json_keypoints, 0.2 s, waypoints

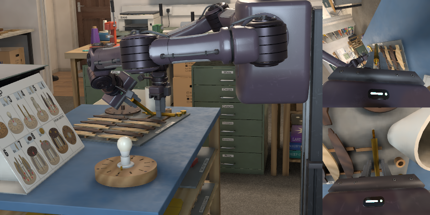R 435 -612 26, 0 0 -100, -32 -95 0, 27. L 469 -209 171, -38 -73 -57, 59 28 -76, 13. Base. Camera 171 1512 574, 12 -96 -24, -99 -11 -4
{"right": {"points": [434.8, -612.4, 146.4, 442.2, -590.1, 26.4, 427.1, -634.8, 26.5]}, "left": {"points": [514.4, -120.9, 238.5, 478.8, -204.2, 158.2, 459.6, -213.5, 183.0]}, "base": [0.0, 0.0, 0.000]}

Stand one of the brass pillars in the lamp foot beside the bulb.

{"right": {"points": [434.3, -612.2, 142.5, 438.1, -601.5, 22.6, 430.8, -623.0, 22.5]}, "left": {"points": [513.7, -119.8, 239.6, 475.6, -205.1, 163.7, 463.9, -211.0, 178.8]}, "base": [0.1, 0.6, 0.000]}
